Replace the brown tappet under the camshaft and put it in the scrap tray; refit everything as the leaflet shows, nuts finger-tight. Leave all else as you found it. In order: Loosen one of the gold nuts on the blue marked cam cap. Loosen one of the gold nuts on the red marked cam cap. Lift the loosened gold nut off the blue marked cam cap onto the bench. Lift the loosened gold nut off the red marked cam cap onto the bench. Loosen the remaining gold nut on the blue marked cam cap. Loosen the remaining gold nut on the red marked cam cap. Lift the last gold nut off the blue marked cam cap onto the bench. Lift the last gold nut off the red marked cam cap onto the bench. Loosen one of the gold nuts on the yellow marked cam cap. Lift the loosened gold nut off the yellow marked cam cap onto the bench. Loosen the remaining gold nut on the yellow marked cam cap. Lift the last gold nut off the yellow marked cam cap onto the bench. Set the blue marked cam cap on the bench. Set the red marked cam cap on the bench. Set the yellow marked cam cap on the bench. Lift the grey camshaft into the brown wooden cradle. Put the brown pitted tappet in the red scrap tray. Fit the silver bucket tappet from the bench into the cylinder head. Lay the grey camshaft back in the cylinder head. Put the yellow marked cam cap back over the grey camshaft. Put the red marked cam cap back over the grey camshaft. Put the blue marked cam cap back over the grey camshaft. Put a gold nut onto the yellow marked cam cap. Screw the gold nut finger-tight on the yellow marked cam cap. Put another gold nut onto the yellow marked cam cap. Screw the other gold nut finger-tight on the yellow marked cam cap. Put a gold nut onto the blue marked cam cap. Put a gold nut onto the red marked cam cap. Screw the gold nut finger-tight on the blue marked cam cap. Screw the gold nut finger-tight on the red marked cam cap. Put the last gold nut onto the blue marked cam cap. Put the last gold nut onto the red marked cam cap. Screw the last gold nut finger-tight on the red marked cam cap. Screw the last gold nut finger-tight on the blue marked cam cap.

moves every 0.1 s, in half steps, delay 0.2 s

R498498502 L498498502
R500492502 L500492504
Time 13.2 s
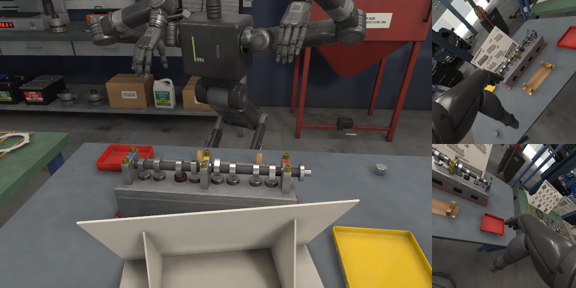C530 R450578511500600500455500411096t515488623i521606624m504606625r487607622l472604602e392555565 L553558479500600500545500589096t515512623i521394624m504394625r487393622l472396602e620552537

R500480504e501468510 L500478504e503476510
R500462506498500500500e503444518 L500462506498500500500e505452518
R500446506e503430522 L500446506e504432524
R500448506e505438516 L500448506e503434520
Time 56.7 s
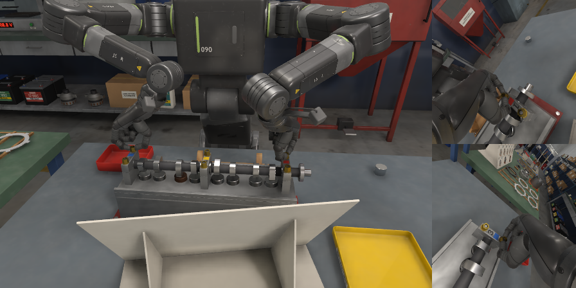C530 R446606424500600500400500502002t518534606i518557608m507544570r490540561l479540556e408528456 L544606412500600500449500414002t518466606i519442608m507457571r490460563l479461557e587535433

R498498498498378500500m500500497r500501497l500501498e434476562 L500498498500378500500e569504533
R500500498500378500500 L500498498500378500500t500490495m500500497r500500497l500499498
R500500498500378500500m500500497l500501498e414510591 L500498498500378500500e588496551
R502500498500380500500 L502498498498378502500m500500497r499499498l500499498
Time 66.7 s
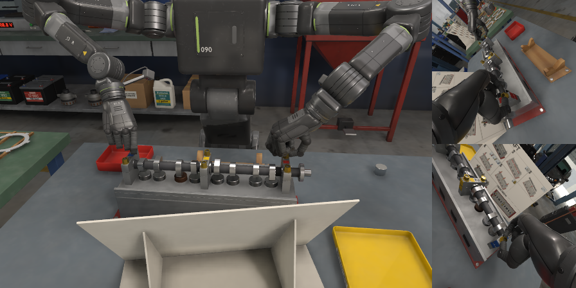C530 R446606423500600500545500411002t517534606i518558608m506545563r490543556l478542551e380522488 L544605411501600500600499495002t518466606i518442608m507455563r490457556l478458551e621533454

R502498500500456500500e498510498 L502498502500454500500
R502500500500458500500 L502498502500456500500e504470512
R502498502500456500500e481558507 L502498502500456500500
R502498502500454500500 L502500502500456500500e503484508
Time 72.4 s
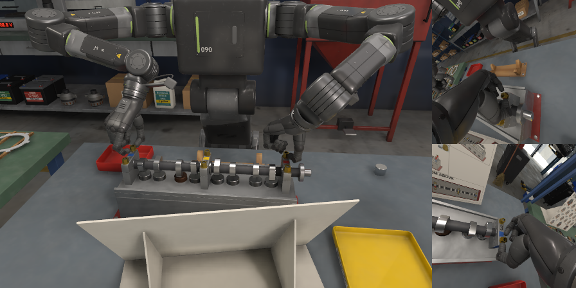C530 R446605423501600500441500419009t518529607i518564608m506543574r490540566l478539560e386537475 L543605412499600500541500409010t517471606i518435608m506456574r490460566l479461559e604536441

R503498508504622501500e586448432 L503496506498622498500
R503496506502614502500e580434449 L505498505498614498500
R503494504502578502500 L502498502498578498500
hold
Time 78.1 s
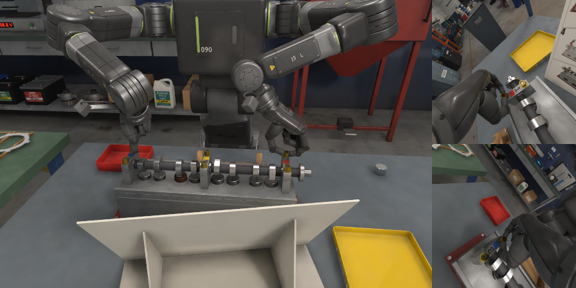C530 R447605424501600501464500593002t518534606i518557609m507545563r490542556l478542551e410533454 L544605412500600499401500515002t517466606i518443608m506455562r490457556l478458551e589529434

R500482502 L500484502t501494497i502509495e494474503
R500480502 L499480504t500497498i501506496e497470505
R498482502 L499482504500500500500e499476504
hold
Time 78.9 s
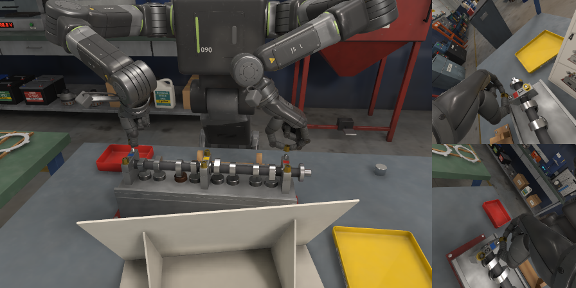C530 R447601424500600500461500592002t518534606i518557609m507545563r490542556l478542551e410531455 L544601412500600501401500512002t517466606i518442608m506455562r490457556l478458551e587522435

R497488506500512500500 L509486507500528500500
R491490511500528500500 L517488510500556500500
R486498516500544500500 L526496515500580500500
R479508523500560500500e459506526 L531502518500600500500t500496498e587482545
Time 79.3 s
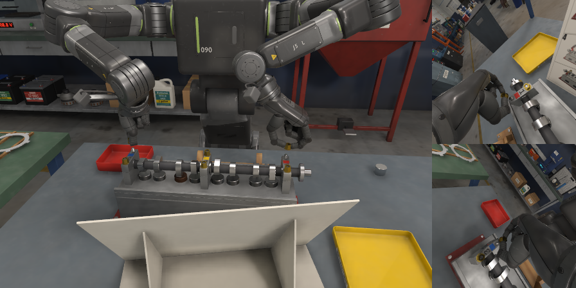C530 R447599425500600500466500594002t518534606i518557609m507545563r490542556l478542551e410530455 L545599413500600501403500524002t517466606i518442608m506455562r490457556l478458551e589521436

R475514526500572500500e450508535 L533504518500608502500t500495498i501508496e603494561
R472518528500580500500e441512544 L531504518500612502500t501494497i502509495e628522579
R472522528500582500500e437518553 L531506520500612502500t501493496i502510494e639556600
R472526528500580500500e437518557 L533504518498610500500t501491496i502511494e636560621
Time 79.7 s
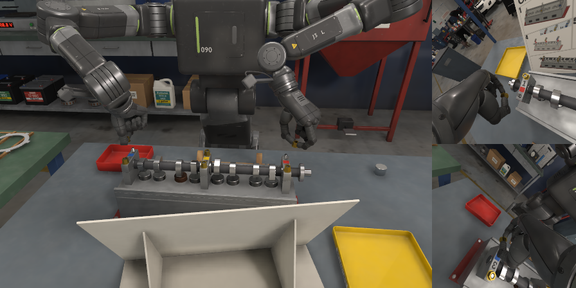C530 R443601428500600500508500600002t518534606i518557609m507545563r490542556l478542551e402531460 L551600416500600501440499580002t517466606i518442608m506455562r490457556l478458551e604519444

R473528526500576498500e442516560 L532504516498606500500i502512493e615550630
R475528526500570498500e446514562 L528504514498598500500t501490495e587542621
R477526521500562498500i502489492r500501500e454512559 L524504515498588502500e561534605
R478524519500556500500 L522504513500580502500
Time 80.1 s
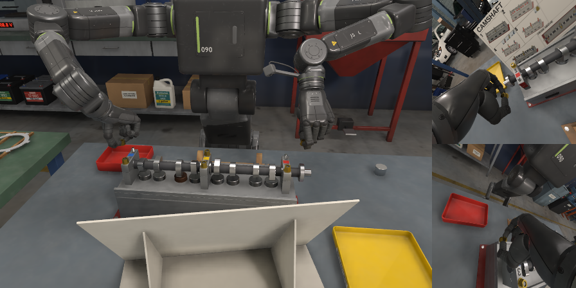C530 R437607434500600500559500581002t518534606i518557609m507545563r490542556l478542551e390535471 L557601419501600501510499600002t517466606i518443608m506455562r490457556l478458551e629529465

R478524517500552500500 L519502509500576502500
R480522517500548498500 L519502509500572502500
R482524517500546498500e482510533 L517506510500570502500e512524529
R482538517500548500500e489498526 L519518509500570500500e506524511
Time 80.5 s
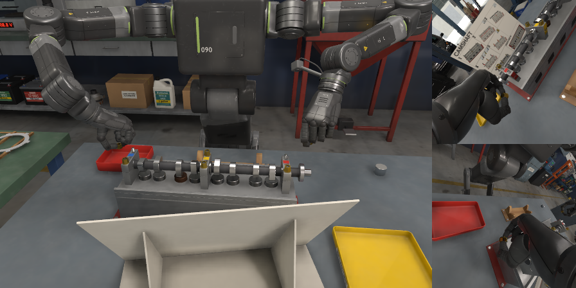C530 R433612437500600500585500553002t518534606i518557608m507545563r490543556l478542551e381537482 L561602421501600500560499580002t517466606i518443608m506455562r490457556l478458551e638534483

R480552519498552500500e477520552 L517536510500570500500
R480568519498552500500e476536558 L517566510500568500500e492506473
R478582519498548500500e482536545 L514592510498564500500
R482588515500542500500 L514616512500560500500
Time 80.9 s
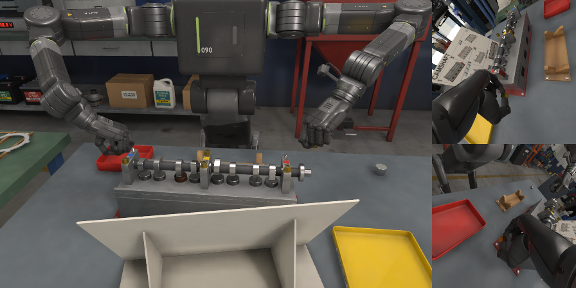C530 R430619440500600501596500527002t518534606i518557608m507545563r490543556l478542551e376538491 L565606423500600501587499549002t517466606i518443608m506455562r490457556l478458551e640538485

R486584512500538498500 L516620510500558500500
R489574510498530500500 L514622510500554500500
R493560507498518500500 L511612509498546502500
R496542503 L507586505498528502500e472532457
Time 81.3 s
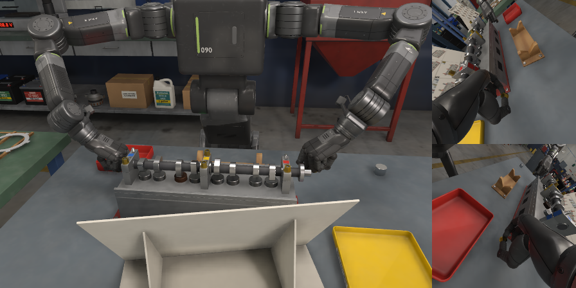C530 R426638443501600501600499493002t518534606i518557608m507545563r490543556l478542551e374545497 L568630425501600501600499505002t517466606i518443608m506455562r490457556l478458551e636541475

R500530500 L504558501
R502514500 L500528500
R500506502 Lt500494497i502509495
Lt499497498i501506496
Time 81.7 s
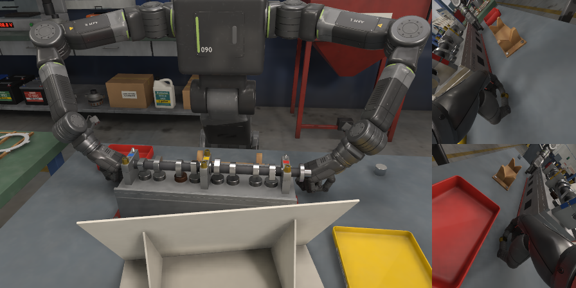C530 R426646444500600500599500488002t518534606i518557608m507545563r490543556l478542551e375550497 L569646426500600501599500488002t517466606i518443608m506455562r490457556l478458551e630548466

L500500502500500498500t500495498i501507496
Lt500497498i501506496
hold
Lt500496498i501507496
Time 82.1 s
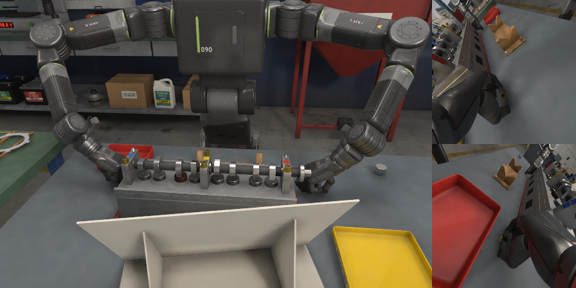C530 R426647444500600500599500488002t518534606i518557608m507545563r490543556l478542551e375550497 L569646426500600500599500488002t517466606i518442608m506455562r490457556l478458551e630549466

Lt500497499i501506497
hold
hold
R500500500
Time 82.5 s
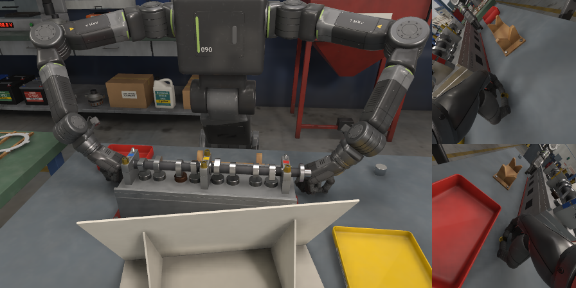C530 R426647444500600500599500488002t518534606i518557608m507545563r490543556l478542551e375550497 L569646426500600500599500488002t517466606i518442608m506455562r490457556l478458551e630549465

hold
hold
Rt500505498i501494497 Lt500498499i501503498
Rt500500501i500499500 Lt500500499i500501500
Rt500499500i500501500 Lt500501500i500499500
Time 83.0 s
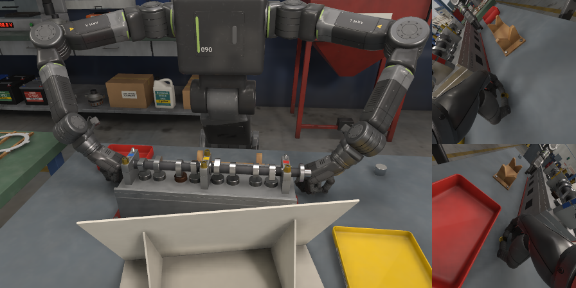C530 R426647444500600500599500488002t518534606i518557608m507545563r490543556l478542551e375550497 L569646426500600500599500488002t517466606i519442608m506455562r490457556l478458551e630549465

Rt500498500i500502500 Lt500502500i500498500
Rt500497500i500502500 Lt500503501i500497500
R500494500t500496501i500503500 L500496500t500503500i500497500
R502472500500502500500t500494501i499507500m500499504r500499504l500499503 L500480500t500506500i499493499m500501504r500501504l501502502
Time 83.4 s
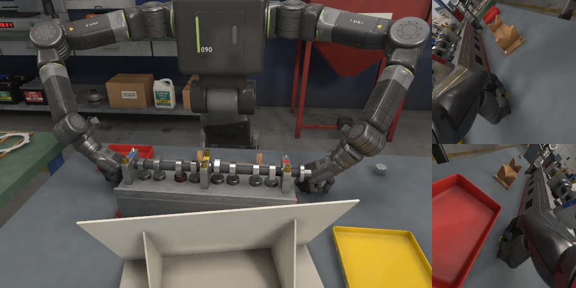C530 R426647444500600500599500488004t518532606i518559608m507545563r490543556l478542551e375550497 L569647426500600500599500488005t517468606i519441608m506455562r490457556l478458551e630549465

R502444498500508500500t500497500m500500506 L500460500500502500500t500503500i499495499m500502507l500501503
R503408492500522500500m500500506r500498507l501498506e485456536 L497432496500508500500m500502508r500502507l501502506
R506386487500538500500m500500506l501499504e482446549 L493414495500514500500m500501507l500501503
R510376483500550500500m500499505r500501503e484458559 L491400491500520500500m500500505r500500503
